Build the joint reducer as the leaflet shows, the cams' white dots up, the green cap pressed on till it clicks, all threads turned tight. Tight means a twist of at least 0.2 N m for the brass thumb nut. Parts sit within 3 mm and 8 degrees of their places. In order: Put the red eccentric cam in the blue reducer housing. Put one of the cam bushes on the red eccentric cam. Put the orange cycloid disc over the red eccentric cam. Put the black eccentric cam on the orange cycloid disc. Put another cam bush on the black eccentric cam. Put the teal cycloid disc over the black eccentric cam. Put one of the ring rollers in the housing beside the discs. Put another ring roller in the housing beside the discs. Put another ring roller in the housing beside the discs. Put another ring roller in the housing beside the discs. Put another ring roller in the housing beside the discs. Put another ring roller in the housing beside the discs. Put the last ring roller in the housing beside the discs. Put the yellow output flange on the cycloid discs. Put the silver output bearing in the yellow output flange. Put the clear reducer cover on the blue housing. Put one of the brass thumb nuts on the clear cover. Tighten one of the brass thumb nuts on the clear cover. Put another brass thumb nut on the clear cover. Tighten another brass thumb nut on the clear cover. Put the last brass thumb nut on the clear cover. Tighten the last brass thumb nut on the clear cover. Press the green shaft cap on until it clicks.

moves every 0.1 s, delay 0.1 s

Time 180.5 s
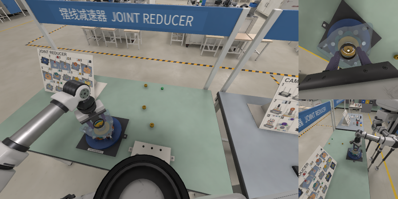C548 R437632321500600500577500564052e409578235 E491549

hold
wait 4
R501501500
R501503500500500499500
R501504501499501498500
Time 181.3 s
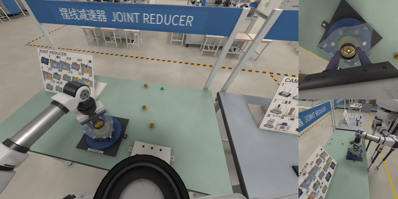C548 R437633321500600500577500564052e409579236 E491549

R500505501498500497500
R500505501497500497500
R499505500496500497500
R499506501496500498500
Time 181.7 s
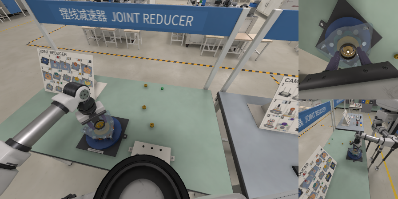C548 R437635322505600498578498563053e409580237 E491549

R499506501
hold
R500501500
R500501500
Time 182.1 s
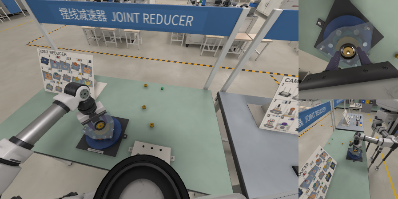C548 R437636321506600494578499563052e408581238 E491549

R500502499501500501500
R500502499503500502500
R500502500504500503500
R500503500504500503500
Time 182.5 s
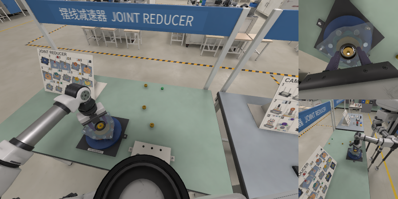C548 R437637321504600497578499563052e409581236 E491549

R500504501503500503500
R500504500
hold
hold
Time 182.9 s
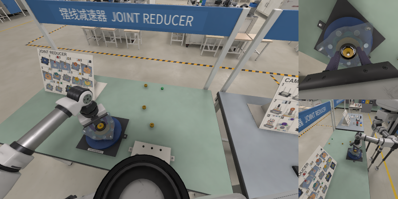C548 R437639321501600500578499563053e409582236 E491549

hold
R500501500501500500510
hold
hold
hold
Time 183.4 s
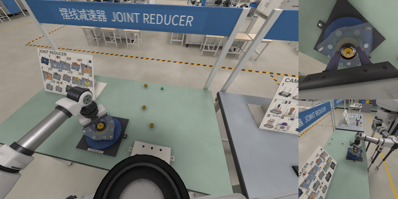C548 R437639321501600501578499563062e409582235 E491549

hold
hold
R502490501500498501500
R505480501499496501500
R511480502499492501500
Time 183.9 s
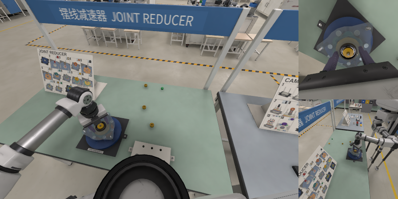C548 R438636322500600501576499564062e409579236 E491549

R518487503500486501480e499494513
R530497505500478500500e498501518
R540503506500471500500
R545508506500467500500
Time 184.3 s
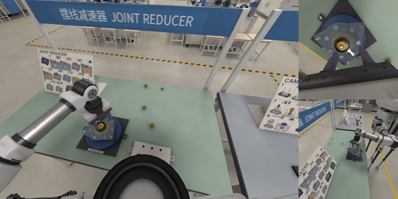C548 R448633323499600500558500581057e408579244 E491549

R545510507501466499500
R545512507501466499500
R546512507500466499500
R546512507500465499500e507509543
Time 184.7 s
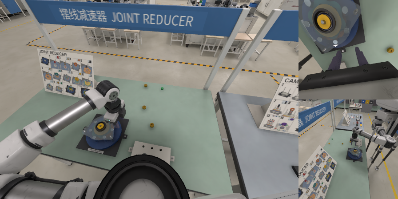C548 R467637326499600500513500599042e409579260 E491549

R546512507500465499500e509513543
R546513507501465499500
R545513507501465500500
R545513507500466500500
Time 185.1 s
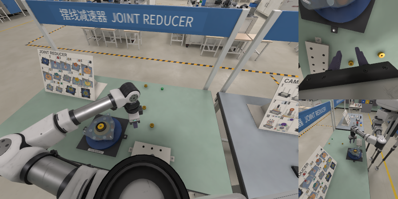C548 R486643329500600500463500593042e414585279 E491549

R544513507500467499500
R536514506501473499500
R525513503501481500500
R512508502501490500500
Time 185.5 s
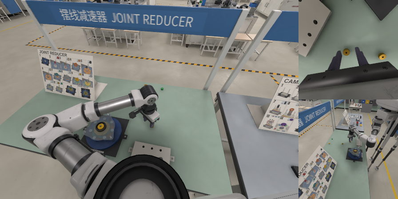C548 R502649332500600500428500569042e421589294 E491549

R504503501
hold
hold
hold
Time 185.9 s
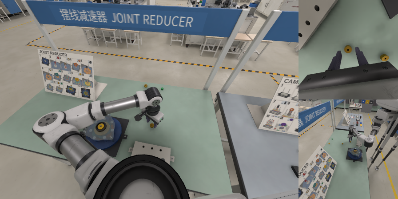C548 R504650332500600501424500565042e422590295 E491549

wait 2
R500506500
R501512500499500500500
R501515500
R501513500
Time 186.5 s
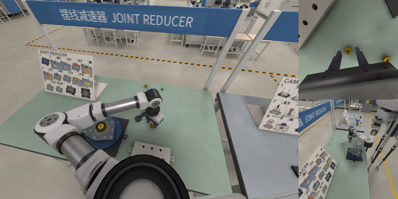C548 R505654332500600500424500565042e422592295 E491549

R500508500
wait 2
R500500500500500500460
R500500500500500500460
R500500500500500500460
hold
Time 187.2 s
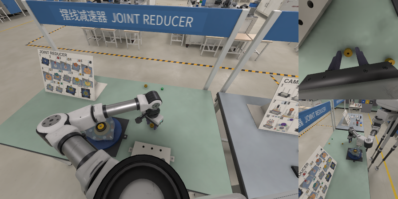C548 R505656332500600500424500565042e423593295 E491549

hold
R500500500500500500467
hold
hold
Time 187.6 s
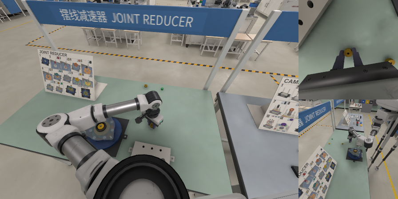C548 R505656332500600500424500565025e423593295 E491549

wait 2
R497492498500496500500
R493485496500490500500e494498492
R485483493500481499500
R479487491500473500500
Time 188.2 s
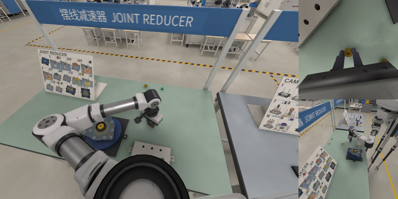C548 R501651331501600500416501554025e420591291 E491549

R476488489500469500500
R475489488500468500500
R475489488500467500500
R475490489500467500500e489500469
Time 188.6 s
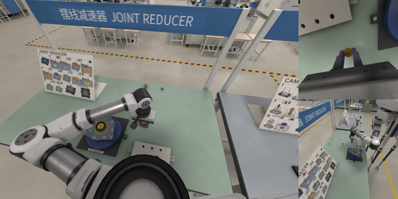C548 R492646326501600500401501516025e415590281 E491549

R475490489500468500500e490500468
R475490488500468500500e491500467
R475489488500467501500e493498470
R475489488500467501500
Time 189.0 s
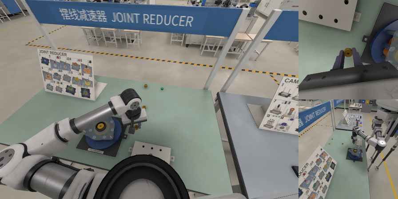C548 R482642321501600501405501469025e411590268 E491549

R475490488499468500500
R475490488500468500500
R475489489500467500500
R475489489500467500500
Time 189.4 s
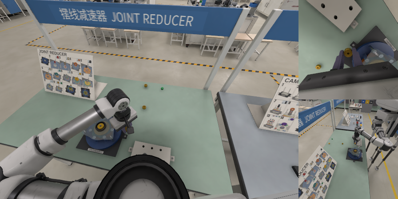C548 R470637316500600501435501424025e408588250 E491549

R475489489500468500500e499486468
R475490488500468500500e501477469
R475492488500468500500e502482468
R476495489499469500500
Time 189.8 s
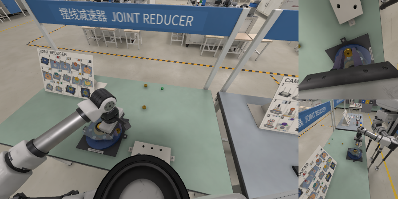C548 R461633312500600501471501404025e408582240 E491549

R480500491500474500500
R485506493500480500500
R492505496500488500500
R497502498
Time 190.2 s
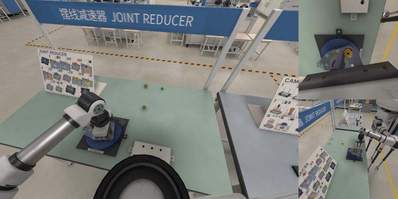C548 R453634308500600500507500400025e410582229 E491549

R499500500
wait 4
R500500500
R500502500
R499503501
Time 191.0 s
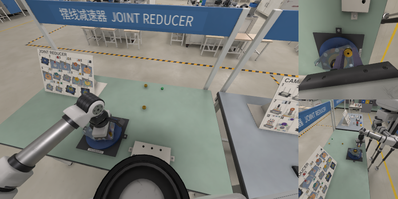C548 R453634308500600500507500400025e410582229 E491549

R499504501
R500504500
R500504499
R500504500
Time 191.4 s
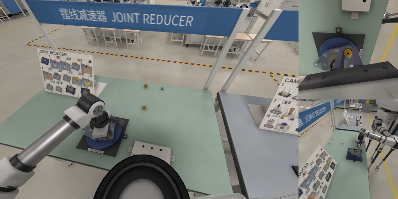C548 R453636308500600500507500400025e410582228 E491549

R500504500
R500503500
hold
R500501500
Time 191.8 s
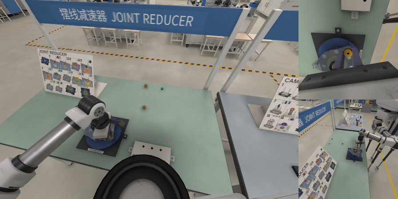C548 R453637308500600500508500400024e410583228 E491549

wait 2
R500501500500523500500
R500501500500546500500
R500501500500556500500e500502498
R500501500500557500500
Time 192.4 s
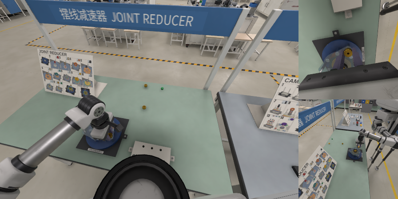C548 R453637308500600501467501406024e410583228 E491549

R500501500500557500500
R500501500500557500500
R500501500500557500500
R500501500500557500500e500502499
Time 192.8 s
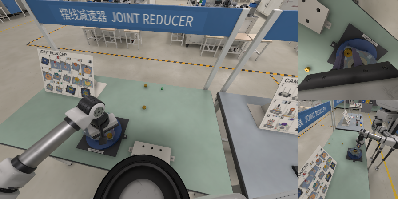C548 R453637308500600501413501451024e410582228 E491549

R500501500500557500500
R500501500500557500500
R500501500500557500500
R500501500500557500500e500502500
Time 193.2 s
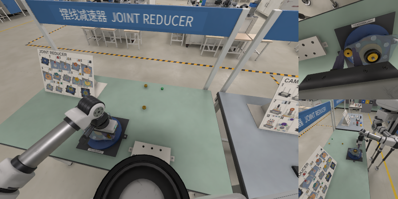C548 R453637308501600501409501541024e410582228 E491549

R500501500500557501500
R499501500500557501500
R499501500500557500500
R499501500500557500500e500501499
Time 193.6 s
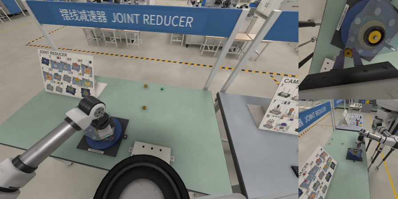C548 R453638308501600500469500595024e410582228 E491549

R499501500500557500500
R499501500500557501500
R499501500500557501500
R499501500500556500500
